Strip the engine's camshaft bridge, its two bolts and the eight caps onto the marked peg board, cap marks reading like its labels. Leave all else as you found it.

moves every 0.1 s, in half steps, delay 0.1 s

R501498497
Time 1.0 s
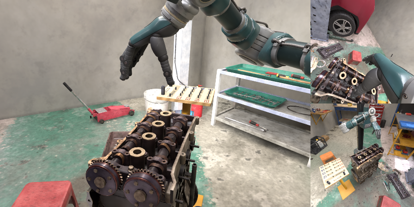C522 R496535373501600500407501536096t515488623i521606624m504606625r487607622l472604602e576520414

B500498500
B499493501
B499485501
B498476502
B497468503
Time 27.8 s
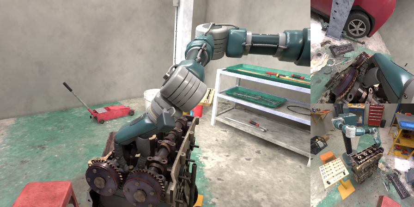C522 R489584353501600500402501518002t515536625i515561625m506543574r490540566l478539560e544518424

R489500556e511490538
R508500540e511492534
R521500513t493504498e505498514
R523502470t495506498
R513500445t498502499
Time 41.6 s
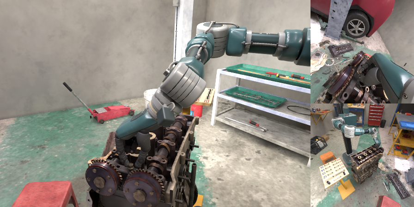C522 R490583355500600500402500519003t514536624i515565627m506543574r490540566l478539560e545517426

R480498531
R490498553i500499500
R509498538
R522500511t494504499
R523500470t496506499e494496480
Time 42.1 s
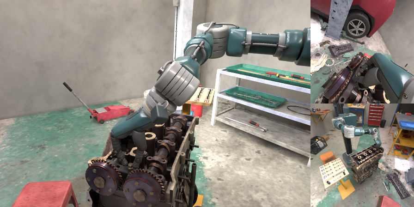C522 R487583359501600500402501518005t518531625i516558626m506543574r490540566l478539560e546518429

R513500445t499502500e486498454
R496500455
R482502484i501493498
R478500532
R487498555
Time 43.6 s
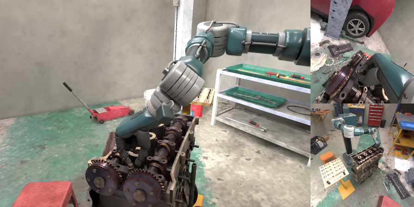C522 R489582358501600500402501519001t515536624i515561626m506543574r490540566l478539560e546517428

R482502488i501493499
R478500532
R490500553i500499500
R509498538
R522500511t494504499e505494514
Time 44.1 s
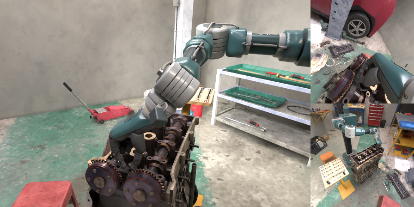C522 R487583357501600500402501518004t521532625i516558626m506543574r490540566l478539560e545518428

R523500470t495506499e494494480
R513498445t499502500
R496500455
R483502485t501499500
R478500532
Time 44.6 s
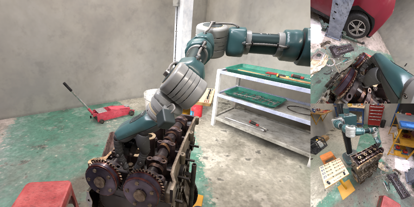C522 R489582353501600500402501518001t514536624i516560626m506543574r490540566l478539560e544517424

R488498554
R510498539
R524500510t494504499e505494514
R524500467t496506499e494496480
R512498443t499502500e486500454
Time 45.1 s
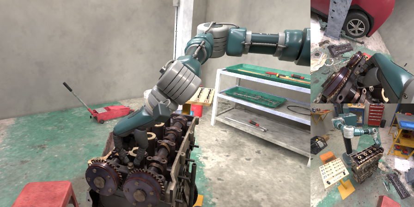C522 R489582359501600500402501518002t515534625i516558625m506543574r490540566l478539560e546517430

R494500456e489504462
R483502485
R480500531
R489498556
R510498539
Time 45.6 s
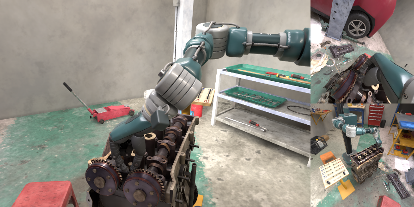C522 R487583354501600500402501518000t515535625i516558625m506543574r490540566l478539560e545518425

R522500511
R524500467t497505498
R513500445t500501499e486498454
R494500456
R483502485
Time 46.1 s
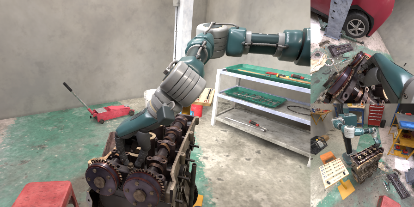C522 R489582355500600500402500519003t514536624i515565627m506543574r490540566l478539560e545517426

R480500531i500497499
R490498553
R509498538
R521500510t494504499i500501500
R522500468t497505499
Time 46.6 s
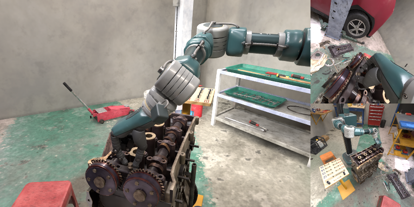C522 R488582359501600500402501518002t516533625i516557625m506543574r490540566l478539560e546518430

R513498445e486496454
R497498456t501500500
R483502485i501493499
R478500532
R488498554i500499500
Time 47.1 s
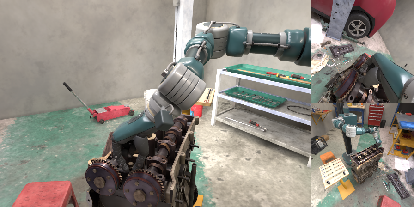C522 R488582353501600500402501518001t515535624i516559625m506543574r490540566l478539560e544517424

R510498539t499500500
R524500510t493504499
R524500467t496506499
R513500445t499502500e486496454
R494500456e489498462
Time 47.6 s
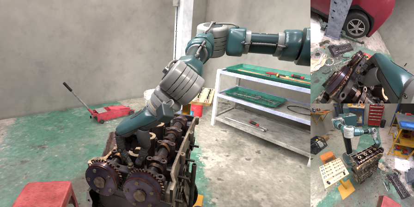C522 R490582358501600500402501519002t514535624i515560626m506543574r490540566l478539560e546518429

R483502485t501499500i501493498
R480500531
R488498554
R509498538i500501501
R522500507t497506499
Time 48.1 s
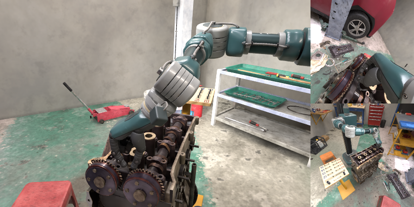C522 R487582357501600500402501518005t518530625i516557625m506543574r490540566l478539560e545518428

R524500464
R513500445t500501500e486498454
R495500457i500497499
R483502490i501493498
R482500534i500498499
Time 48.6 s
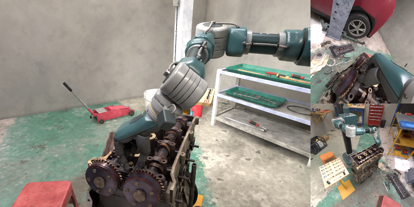C522 R489582352501600500402501518001t515536624i516560626m506543574r490540566l478539560e544517424

R494500555
R506498544i500501500
R507500522t498504499
hold
hold
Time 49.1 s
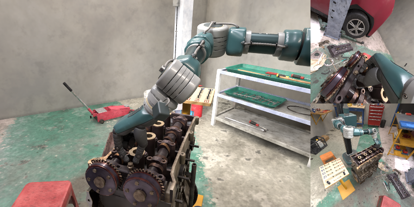C522 R488582361501600500402501518001t515535625i516558625m506543574r490540566l478539560e547518431

hold
hold
R504500499502504499500t500497500i499504500
R506500498502510499500t500494500i499507500
R505500494500516500500t500494500
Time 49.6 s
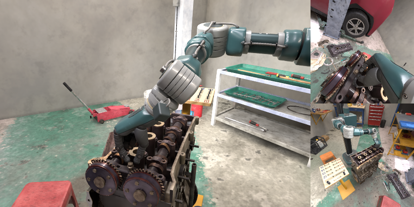C522 R488582361501600500402501520002t515534624i516560625m506543574r490540566l478539560e546518431

R502500492500520500500
R500500486500520500500
R501500480501518502500e490500468
R501500480501514502500e493494471
R500500486500512500500e494500477
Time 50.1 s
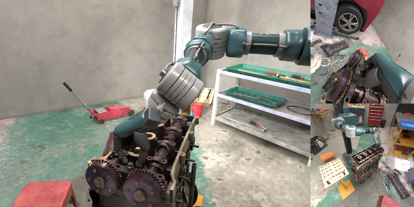C522 R488582358501600500407501536010t515529624i515564625m506543574r490540566l478539560e545518425

Re498502489
R501498497
hold
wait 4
R501500502
hold
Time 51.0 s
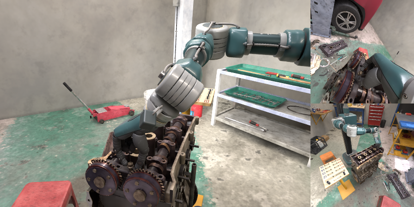C522 R488583356501600500408501539010t515529624i515564625m506543574r490540566l478539560e544518422

hold
hold
Rt500505500i500496500
hold
Rt500505500i500496500
Rt500505500i500496500
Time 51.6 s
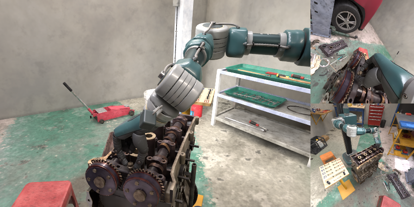C522 R488583357501600500408501539005t515532624i515562625m506543574r490540566l478539560e544518422

Ri501496500
Rt501505498i501495498
Rt501514495i502486495m500500497r500500497l500500498
Rt503522490i504478490l501500497
Rt503524490i504478490m500500497r500500497
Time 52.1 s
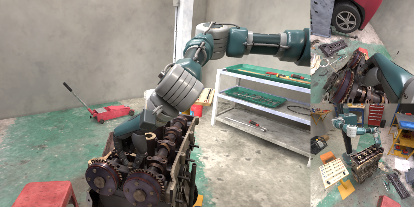C522 R488583357501600500408501539001t515535624i516559625m506543574r490540566l478539559e544518422

Ri503478490m500500497r500500497l501501497
Ri500478490m500500497r500500497
Rt506522491m500500497r500500497l500500498
Rt507523490m500500497r500500497l500500498
R502500499500498500500
